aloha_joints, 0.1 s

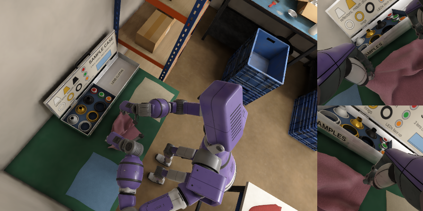R joints 55 12 -40 105 2 -94 46, 531 -47 44, 1 0 -100, 99 -11 1, 0, tips 13 49 122, 23 44 123, 4 54 125, -13 47 122. L joints 95 54 -87 125 -145 71 -107, 489 140 88, 5 -1 -100, -99 10 -5, 0, tips 17 -49 120, 22 -62 125, 4 -53 124, -12 -56 122. Torso joints 441. Base. Camera 406 356 1175, -4 -45 -89, -87 -42 25
[1.652, 0.948, -1.513, 2.176, -2.533, 1.232, -1.863, 0.00, 0.017, -0.049, 0.120, 0.022, -0.062, 0.125, 0.004, -0.053, 0.124, -0.012, -0.056, 0.122, 0.967, 0.210, -0.693, 1.828, 0.037, -1.646, 0.800, 0.00, 0.013, 0.049, 0.122, 0.023, 0.044, 0.123, 0.004, 0.054, 0.125, -0.013, 0.047, 0.122, 0.441, 0.000, 0.000, 0.000]

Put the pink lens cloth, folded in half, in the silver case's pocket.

[1.650, 0.948, -1.513, 2.175, -2.535, 1.231, -1.863, 0.00, 0.017, -0.058, 0.116, 0.020, -0.053, 0.121, 0.004, -0.052, 0.123, -0.012, -0.056, 0.122, 0.922, 0.227, -0.718, 1.939, 0.028, -1.697, 0.807, 0.00, 0.017, 0.060, 0.118, 0.020, 0.040, 0.122, 0.004, 0.049, 0.123, -0.013, 0.049, 0.122, 0.441, 0.000, 0.000, 0.000]
